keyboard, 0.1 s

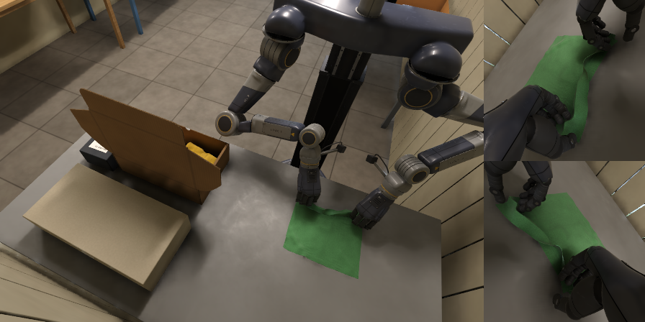R 265 840 465, -1 100 10, 8 10 -99, 22, tips 15 28 124, 21 65 125, 4 65 125, -13 66 121, -27 68 109. L 432 841 391, 8 100 6, 78 -10 62, 23, tips 15 -28 124, 21 -65 126, 4 -66 125, -12 -65 122, -28 -68 109. Base. Camera 1642, 3 81 59, 100 -4 0

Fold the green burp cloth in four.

R> d1 r1 w3 k1 x1 L> d1 w3
